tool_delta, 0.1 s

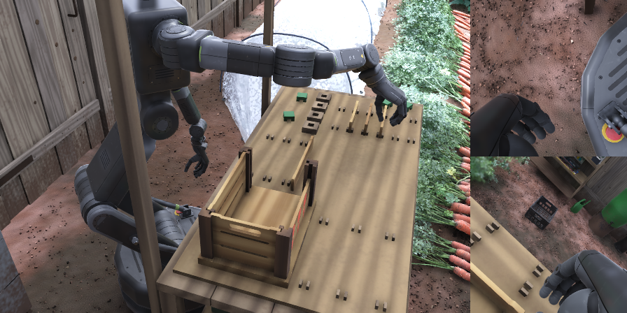R 463 719 1227, -1 100 0, 98 1 -19, 17, tips 15 30 124, 21 62 125, 4 62 125, -12 63 121, -28 65 109. L -210 1261 1680, -61 76 -22, -72 -65 -24, 42, tips 15 -18 125, 21 -75 125, 4 -75 125, -12 -76 122, -27 -78 109. Base. Camera 1672, -1 57 82, 100 1 0

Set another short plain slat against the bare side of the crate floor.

R552502507500500500500t500500500i500500500m500499500r500500500l500500500 L501500500500500500499t500500499i500500500m500500500r500500500l500500500 B500500500
